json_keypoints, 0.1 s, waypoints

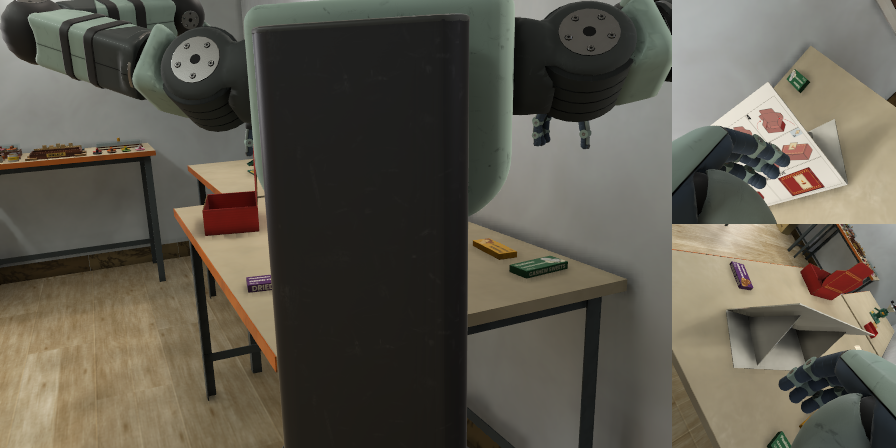R 409 -252 340, -1 0 -100, 64 77 -1, 70, tips 13 -2 105, 18 81 105, 3 81 105, -11 81 102. L 410 249 341, 0 1 -100, -64 77 1, 70, tips 13 2 105, 18 -80 106, 4 -80 105, -11 -81 102. Base. Camera -646 -83 470, 95 20 -25, 19 -98 -5
{"right": {"points": [409.8, -251.9, 460.2, 380.1, -286.7, 340.5, 437.8, -217.6, 340.0], "thumb": [12.6, -2.0, 104.7], "index": [17.8, 80.6, 105.1], "middle": [2.9, 80.6, 105.1], "ring": [-10.7, 80.6, 102.4]}, "left": {"points": [410.0, 248.3, 460.8, 381.2, 283.5, 341.0, 438.7, 214.5, 340.6], "thumb": [12.8, 2.3, 104.5], "index": [17.9, -80.2, 105.8], "middle": [3.6, -80.1, 105.3], "ring": [-10.6, -81.0, 101.9]}, "base": [0.0, 0.0, 0.000]}

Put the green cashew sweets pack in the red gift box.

{"right": {"points": [410.0, -251.5, 460.2, 380.8, -286.2, 340.4, 437.9, -217.3, 339.9], "thumb": [12.7, -1.9, 104.7], "index": [17.7, 80.8, 105.1], "middle": [2.9, 80.8, 105.1], "ring": [-10.7, 80.7, 102.3]}, "left": {"points": [410.4, 248.4, 460.7, 382.3, 283.3, 340.8, 438.4, 214.7, 340.5], "thumb": [12.9, 1.5, 104.6], "middle": [3.7, -80.3, 105.3], "ring": [-10.6, -81.1, 101.9]}, "base": [55.3, -57.9, 0.178]}
